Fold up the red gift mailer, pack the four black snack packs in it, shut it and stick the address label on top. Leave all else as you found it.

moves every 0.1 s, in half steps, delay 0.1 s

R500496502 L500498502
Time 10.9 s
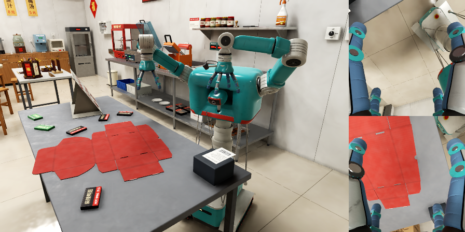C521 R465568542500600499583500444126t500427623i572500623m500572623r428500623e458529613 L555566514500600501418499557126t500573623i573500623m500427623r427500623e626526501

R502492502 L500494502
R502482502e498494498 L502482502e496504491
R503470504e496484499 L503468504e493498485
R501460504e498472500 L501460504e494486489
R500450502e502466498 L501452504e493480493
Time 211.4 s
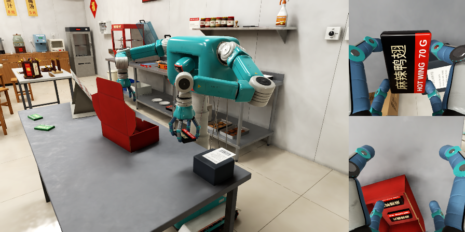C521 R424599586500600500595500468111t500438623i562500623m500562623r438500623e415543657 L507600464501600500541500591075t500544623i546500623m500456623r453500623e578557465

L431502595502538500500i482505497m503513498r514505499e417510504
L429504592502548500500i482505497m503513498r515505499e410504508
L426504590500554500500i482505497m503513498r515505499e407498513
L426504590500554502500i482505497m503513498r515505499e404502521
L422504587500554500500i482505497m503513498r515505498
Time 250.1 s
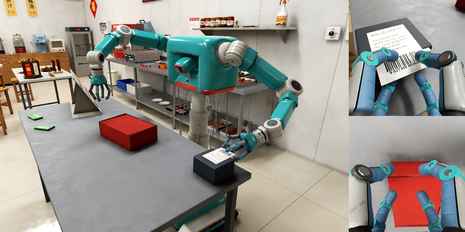C521 R398588556500600500600500503049t500469623i530500623m500531623r470500623e422509620 L552618459408534479461434564033t500523623i524500623m500476623r476500623e639573526

Lt500495500i495500500m500506500r505500500
Lt500495500i495500500m500505500r505500500
Lt500495500i495500500m500506500r505500500
Lt500495500i495500500m500506500r505500500
Lt500495500i495500500m500506500r505500500
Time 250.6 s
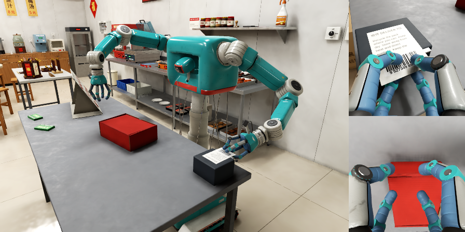C521 R398588556500600500600500503049t500469623i530500623m500531623r470500623e422509620 L552618459408534479461434564018t500516623i517500623m500484624r483500623e639573526

Lt500495500i495500500m500506500r505500500
Lt500495500i495500500m500506500r505500500
Lt500495500i494500500m500506500r505500500
Lt500500499i494500500m500506500r505500500
Li494500499m500506499r506500499
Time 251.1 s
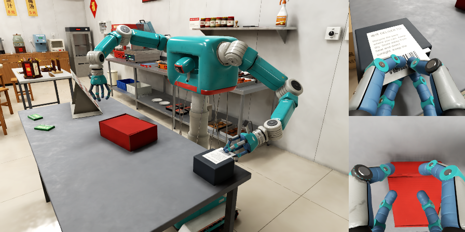C521 R398588556500600500600500503049t500469623i530500623m500531623r470500623e422509620 L552618459408534479461434564005t500510624i511500624m500491624r489500623e639573526

Li499500499m500502499r506500500
Lr506500500
Lt500497499i492500496m500508496r506500497
Lt500493497i487500494m500514493r510500493
Lt500491496i482500491m500518490r514500490
hold
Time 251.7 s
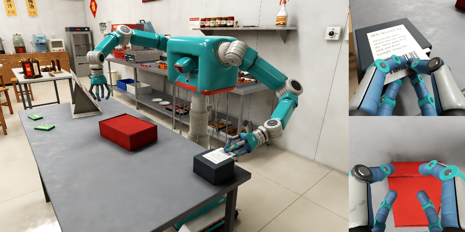C521 R398588556500600500600500503049t500469623i530500623m500531623r470500623e422509620 L552618459408534479461434564003t500509622i510500624m500493624r493500624e639573526

L500500500
hold
hold
hold
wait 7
L502496502
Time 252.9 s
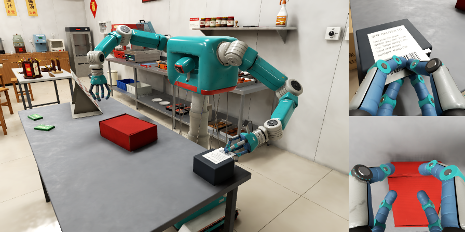C521 R398588556500600500600500503049t500469623i530500623m500531623r470500623e422509620 L552618459408533479461434564000t500507622i509500624m500494624r493500623e639573526

L505488505
L512478510
L519466515
L524444518t500496497i489499493m500514491r511500493e529452513
L526424519t500497498i491499494m500512493r509500494
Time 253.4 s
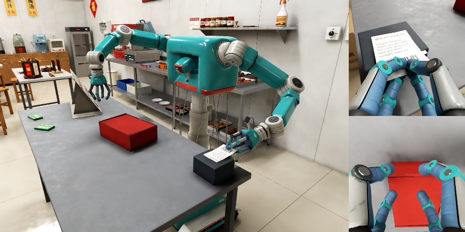C521 R398588556500600500600500503049t500469623i530500623m500531623r470500623e422509620 L554613460408534479461434564000t500507622i507500623m500494624r493500623e642569527

L521420522
L507428525i491499495e520466529
L469448527i491499495r509500495e509482506
L429470531500498500500
L400484532500496500500
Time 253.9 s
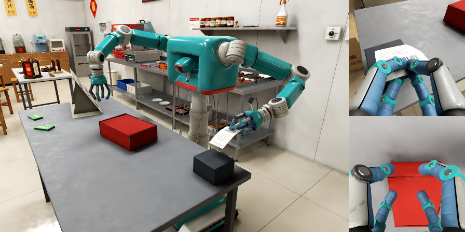C521 R398588556500600500600500503049t500469623i530500623m500531623r470500623e422509620 L556595467408534479461434564000t500507621i507500623m500494624r493500623e649557532

L388490533500496502500
L384492533e453432338
L389494534500496502500t500496498i489499494m499514492r510500494
L404496531500494498500i490499495m499513493e408460357
L416494531i489499494m499514492r511500494e415498401
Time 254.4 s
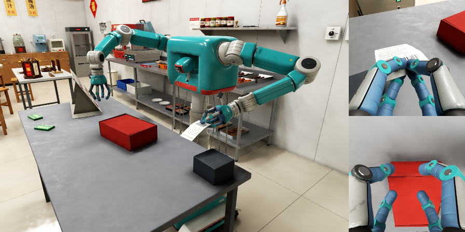C521 R398588556500600500600500503049t500469623i530500623m500531623r470500623e422509620 L526593476409534477459433562000t500507621i507500623m500494624r493500623e639543497

L423496536500496498500t500495498i489499494m499515492
L421496544500496500500t500496499i490499495m499513493r510500495
L416496551500496500500t500496498i490499495m499513492r510500494
L408496559500496500500t500497498i491499495m499513493r509500495
L403494564500496498500i491499495m499513493
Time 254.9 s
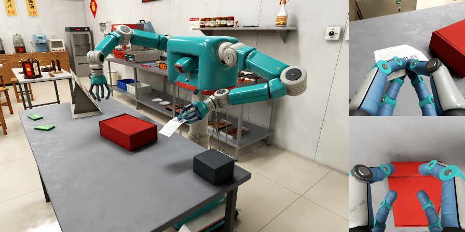C521 R398588556500600500600500503049t500469623i530500623m500531623r470500623e422509620 L503593487410535473456433560000t500507622i507500623m500494624r493500623e616554478

L400494569500496498500i491499495m499513493
L400494571502496500500i491499495m498513492
L405492576502496500500i491499495m498513492
L410492581500496500500i491499495m498513492
L412494583500496500500i491499495m498513492e375570570
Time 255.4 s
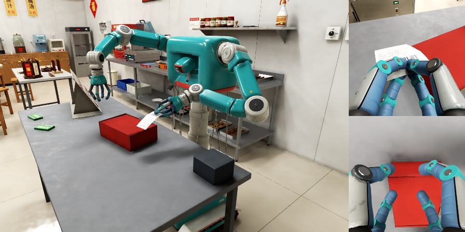C521 R397588556500600500600500503049t500469623i530500623m500531623r470500623e422509620 L476592506412536470453433558000t500508622i507500623m500494624r493500623e582583481

L413494585500496500500i491499495m498513492
L415494586502496500500i491499496m498513493
L415492586502494500500i492499496m498513493
L415492586i492499496m498513493e393506578
L419492584500496500500i492499495m498513492e402492573
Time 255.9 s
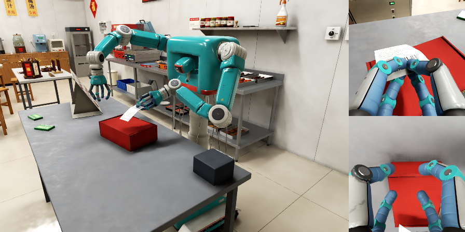C521 R397588556500600500600500503049t500469623i530500623m500531623r470500623e422509620 L451591529414537466450433555000t500508622i507500624m500494624r493500623e549596502

L446494556i492499495m498513492
L480496522i491499495m498514492r510500494
Li492499496m498513493r509500495
Li492499496m498513493
Li492499496m498513493
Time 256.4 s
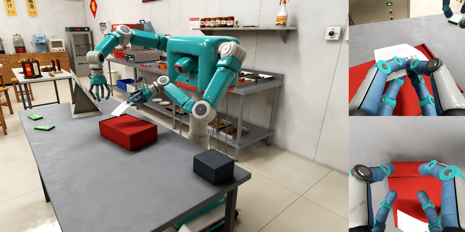C521 R398588556500600500600500503049t500469623i530500623m500531623r470500623e422509620 L439591541414537464449433554000t500508622i507500623m500494624r493500623e535595513

Li492499496m498513493
L500504500i492499496m498513493
L496518499i492499496m498513492
R515502491 L494532499i492499496m498513492
R544512465 L498542498i492499496m498513492
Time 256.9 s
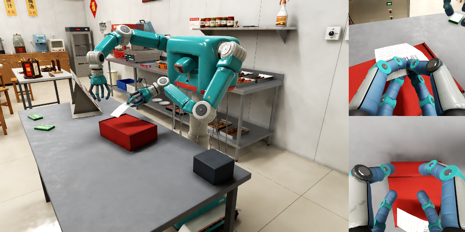C521 R398588556500600500600500503049t500469623i530500623m500531623r470500623e422509620 L439593541414537465449433554000t500508622i508500623m500494624r493500623e535596513

R572518441 L504542501i492499496m498513492
R582520431500498500500 L509534506504500497500i493499496m498513492
R580522433 L510526510507500495500i493499496m498513492
R579524435500498500500 L509526513507500495500i493499496m498513492
R576526440 L510528510507500495500i493499497m498513493e507504503
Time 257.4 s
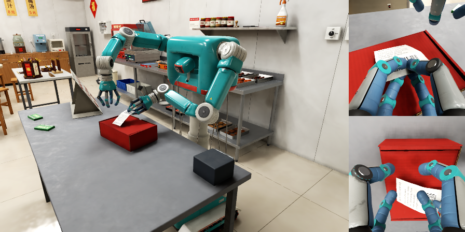C521 R415594541500600500600500504049t500469623i530500623m500531623r470500623e429513607 L439603542415540465447433552000t500508622i508500623m500494624r493500623e539598515

R562528451 L510524508507500495500i493499497m498513493
R542536467 L505520505505500495500i493499497m498513493
R520544486 L503516504t499497498i493499496m498513492
R505544497 L502510502t499497498i493499496m498513492
R500538500 L502502502t499497498i493499496m498513492
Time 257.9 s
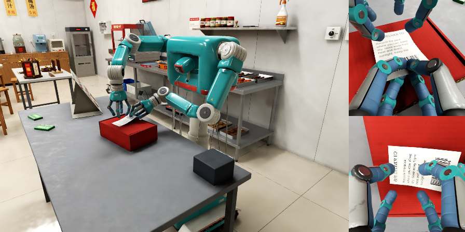C521 R429604530500600500600500504049t500469623i530500623m500531623r469500623e438522596 L441611543417545468444433549000t500508622i508500624m500494624r493500623e541599516

R500530500 Li493499497m498513493
R502522502 Lt499497499i493499497m498513493
R502518502 Lt499497499i493499497m498513493
R500516502 Li493499497m497513493
R500514502 Lt499496498i494499497m497514492
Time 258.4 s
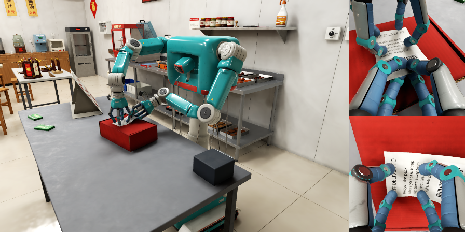C521 R429612529500600500600500504049t500469623i530500623m500531623r469500623e439528594 L441611543417545468444433549001t500508622i508500624m500494624r493500623e541599516

Lt499495497i492499496m497515491r510500494
Lt499494497i491499495m497517490r511500493
Lt499493496i490499494m497518488r513500492
Rm500500501r499500500 Lt499493496i490499494m497518488
R500510502 Lt499493496i491499494m497518488
R500512502 Lt499493497i491499495m497518489
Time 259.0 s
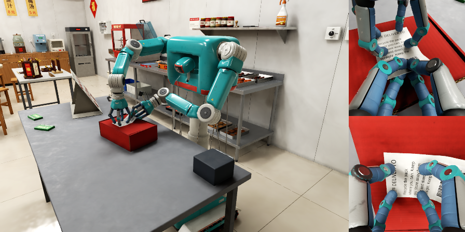C521 R429613529500600500600500504049t500469623i531500623m500531623r470500623e439529594 L441611543417545467444433549001t500508622i507500623m500493624r494500623e541599516

R500514502i501500501 Lt499494496i491499495m497518488
Lt499494496i491499495m497518488
Lt499494496i492499495m497518488
Lt499493497i492499496m497518489
Lt499493497i492499496m497518489
Lt499496498i495499498m498511494r507500496
Rm500500502 Lt500500499i499500499m500502499r501500499
Rr498500501 L500492502t500502500i501500500m500499500r499500500
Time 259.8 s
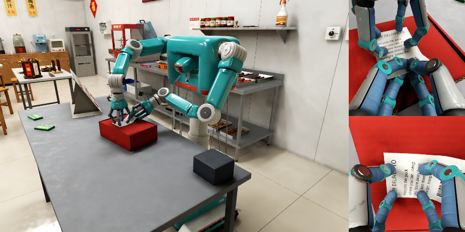C521 R429613529500600500600500504049t500469623i531500623m500531623r470500623e439529594 L441611543417545467444433549001t500508622i507500624m500493624r494500623e541599516

L500490502t500503500i502500500m500498500r498500500
L502490502t500503500i504500500m500498499r497500500
L502492500t500506500i508500500m500494498r492500500
L504494499500500498500t500512500i511500500m500489497r488500500
L509494502t500509501m500490496r490500500
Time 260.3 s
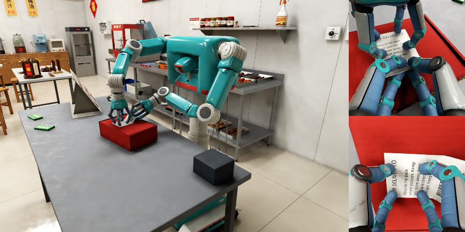C521 R429613529500600499600500504048t500470623i531500623m500531624r470500623e439529594 L441610544417545468445433549012t500512622i511500623m500487626r490500623e541599516

Rm500499500 L511496504t500504501m500491496
Rt500498501 L511498506
L511498506
Rt500497501 Lm500500498
Rt500496501m500497500r497500502 L511498502m500502498
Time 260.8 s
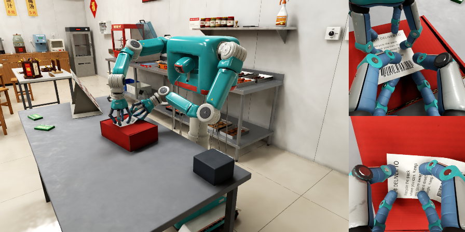C521 R429613529501600499600499504048t500471623i531500623m500532624r470500623e439529594 L442610545417545468445433549031t500520623i520500624m500475623r480500623e541599517

Lm500503498
Rm500497499 Lm500504498
Rt500496501m500497499 Lm500505499
R497516505t500496501m500497499 L504500507m500506499
Rm500499500 L502500512m500507499
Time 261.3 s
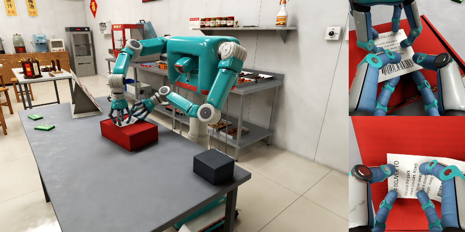C521 R429613529500600499600500504047t500470623i531500623m500530623r470500623e439529594 L442610545417545468445433549030t500520623i520500624m500476623r480500623e542600517

Rt500496501m500501500r496500502 L503498514m500508498
Ri499500500 L503498516m500510497
Rt500496502r495500502 Lm500511497
Lm500513496
Lm500515495
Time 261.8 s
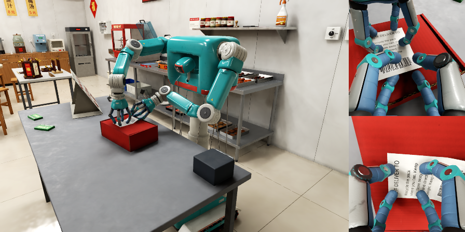C521 R429613529500600499600500504048t500470623i532500623m500530623r470500623e439529594 L443610547417545467444434549033t500520623i520500624m500474625r480500623e541600518

Rr494500502 Lm500515494
Rt500494501i499500500 L500500502m500505499
L504502501m500496502
L509500502m500494503
L509498504m500495502
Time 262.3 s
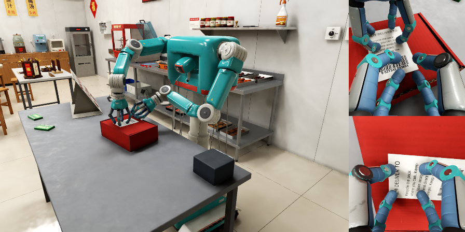C521 R429613529499600498600501504047t500470623i531500623m500531623r470500623e439529594 L444610548417546468444433549021t500520623i520500624m500486621r480500623e541600519

Rr494500502 L509500506
Rt500495502 L510498508
L507498507m500499500
hold
hold
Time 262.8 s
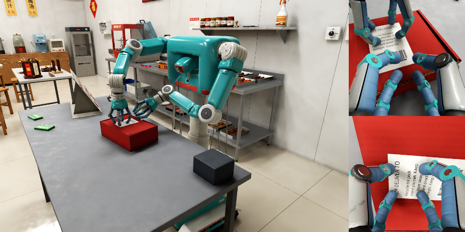C521 R429613529499600498600501504048t500469623i531500623m500531623r470500623e439529594 L447609550417546468444433549025t500520623i520500624m500481623r480500623e543601520

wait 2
Rt500494501
Rr493500502 L496500499
R499516506504500497500 L495500497
Le496496493
hold
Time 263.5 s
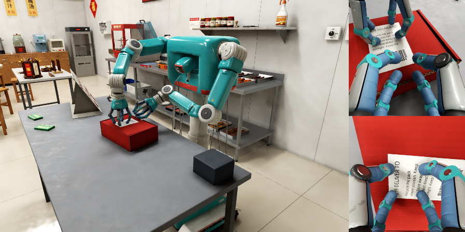C521 R429613529499600498600501505049t500469623i530500623m500531623r469500623e439529594 L446610550417546468444433549026t500520623i520500624m500481623r480500623e543601520

hold
R501498506 L518478500t500502500i502500500m500497500r498500501
R506482511t500495502 L537458501t500511500i511500500m500489500r490500501
R522470520t500500501 L545450499m500489500r489500500
R539466531502502500500t500504499r502500499 L545448501500502502500
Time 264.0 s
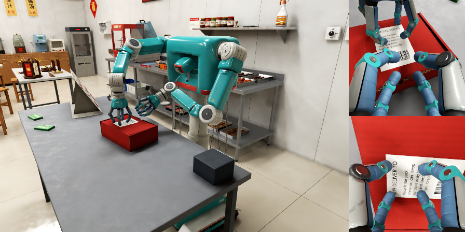C521 R430611530500600500600500505054t500464624i530500623m500531623r464500625e439527595 L451604550417546468444433549036t500525623i524500624m500476623r476500624e544601519

R542484538t500505499i501500500r505500499e489450515 L545448501e510500490
R538506539500502500500 L541454502e504500491
R526518527r504500499 L525472501
R513520514 L508490500
R505518505
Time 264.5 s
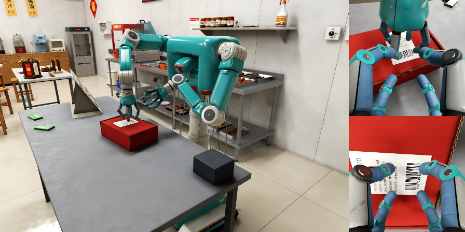C521 R439611539500600500600500503049t500469624i531500623m500531623r468500624e436517599 L461594550416545469445433550048t500531623i531500624m500470623r469500623e547602517

R502514500
R500506500
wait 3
Rt500500499
Rr499500500 L502496502
hold
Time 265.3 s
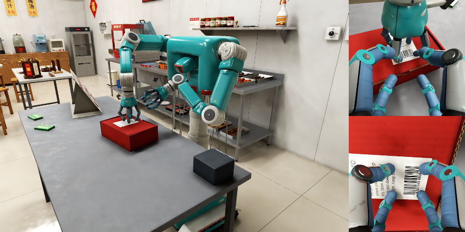C521 R439614539500600500600500503048t500469623i531500623m500531623r470500623e436518598 L461594550417545469445433550048t500531623i531500624m500469623r469500623e547602517

Rr499500501 L502496502
Rt500500501
hold
hold
R500504502
R500508502r498500501
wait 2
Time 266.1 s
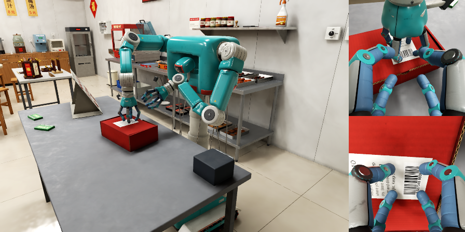C521 R439614539499600499600501503048t500469623i531500623m500531623r470500623e436519598 L461593550416545469445433550048t500531623i531500624m500469623r469500623e547602517

hold
R501488504t500491500i508500500m500508500r488500501 L511486484t500508500i508500499m500492500r492500500
R499468506t500480499i516500500m500517500r477500500 L525474462t500516500i516500499m500483500r484500500
R494450511t500474499i523500500m500524500r473500499 L542478436t500524500i524500500m500476500r477500500
R488444523t500474500i527500500m500528500r474500499 L555490426t500527500i528500500m500472500r473500500e565490436
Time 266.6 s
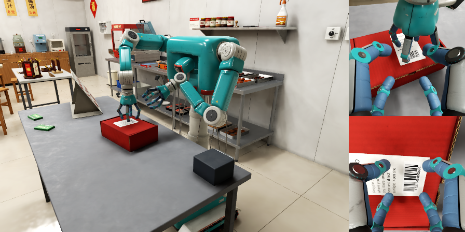C521 R438610540500600500600500503070t500457623i540500624m500540623r457500624e435516599 L464590544416545469445433550067t500541624i540500623m500460624r460500623e549602514

R477440537t500474500i529500500m500529500r475500499 L539496451t500528500i529500500m500471500r471500500
R469436547t500483500i521500499 L511496484t500518499i521500499m500479499
R464434554 L500496500500500498500t500510499
R467440551 L500498502m500497499
R482462530
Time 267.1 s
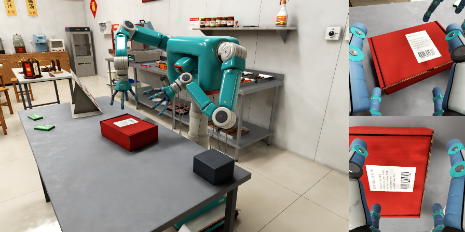C521 R431593551500600500600500503126t500428623i572500623m500573623r428500623e429502611 L471590536417546469445433550126t500572623i573500623m500428623r428500623e558600505

hold
R502498502
hold
hold
hold
hold
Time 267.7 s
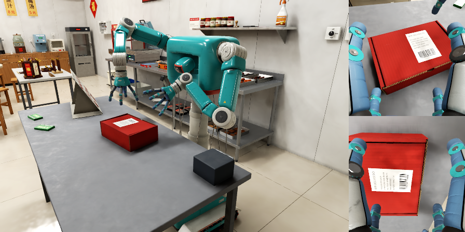C521 R429590553500600500600500503126t500427623i572500623m500573623r427500623e428499615 L471590536417546469445433550126t500573623i573500623m500427623r427500623e558600505

R500498500
hold
hold
hold
hold
hold
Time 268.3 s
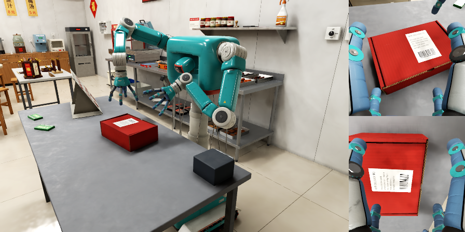C521 R429590553500600500600500503126t500427623i572500623m500573623r427500623e428499615 L471590535417546469445433550126t500573623i573500623m500427623r427500623e558600505

hold
hold
hold
hold
hold
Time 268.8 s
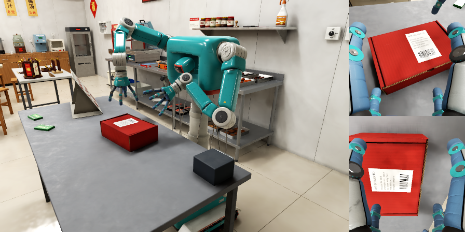C521 R429590553500600500600500503126t500427623i572500623m500573623r427500623e428499615 L471590536417546469445433550126t500573623i573500623m500427623r427500623e558600505

done
